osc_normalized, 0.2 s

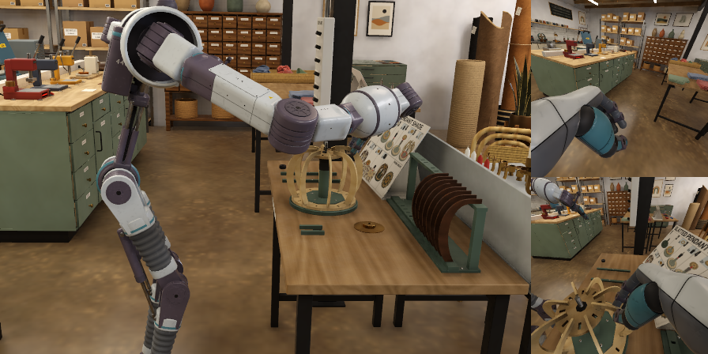R 656 -249 1016, -50 13 -85, 35 93 -6, 1, tips 20 46 154, 31 66 153, 6 70 156. L 403 721 1061, 52 33 -79, 47 -88 -5, 14, tips 22 -41 153, 34 -75 155, 9 -75 154. Base. Camera -136 -1840 1437, 28 92 -29, 96 -28 2

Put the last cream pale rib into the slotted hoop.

[-0.002, -0.006, -0.007, 0.000, 0.000, 0.000, 1.00, 0.000, 0.000, 0.000, 0.000, 0.000, 0.000, 0.000, 0.000, 0.000, 0.000, 0.000, 0.000, 0.000, 0.000, 0.000, 0.77, 0.000, 0.000, 0.000, 0.000, 0.000, 0.000, 0.000, 0.000, 0.000, 0.000, 0.000, 0.000]
